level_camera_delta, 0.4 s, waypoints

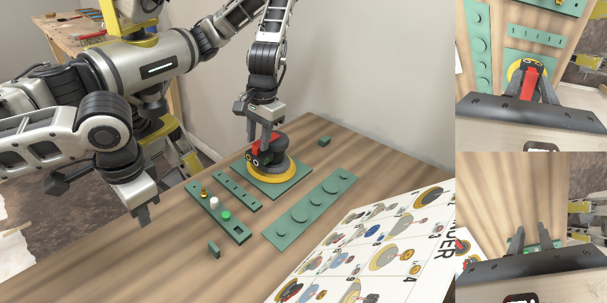R -168 367 276, -6 100 7, -68 -9 72, 27. L 73 371 500, 0 100 0, -63 0 77, 37. Base. Camera 1289, -1 63 78, 100 1 0

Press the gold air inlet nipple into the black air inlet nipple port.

R531521546511557524500 L545489537500501500505 B500500500
